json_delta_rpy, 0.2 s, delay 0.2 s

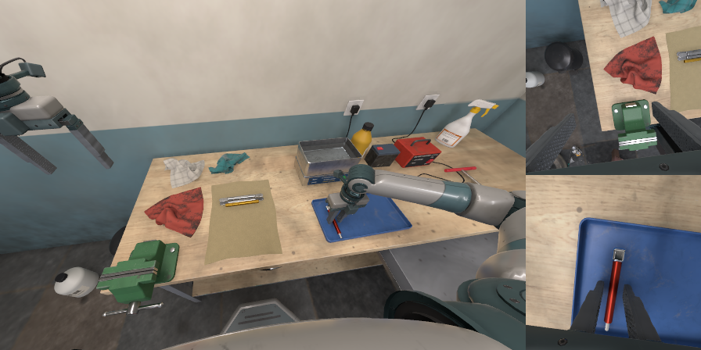R 431 -350 921, 0 0 -100, 1 -100 0, 32. L 513 414 1261, 0 0 -100, 0 -100 0, 128. Base. Head -8 48. Camera 133 -11 1579, 66 -9 -75, -14 -99 0

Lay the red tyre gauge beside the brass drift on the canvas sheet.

{"right": {"position": {"x": -0.3, "y": -0.6, "z": -0.8}, "rotation": {"roll": 0.0, "pitch": 0.1, "yaw": 0.5}, "grip": 0.00}}
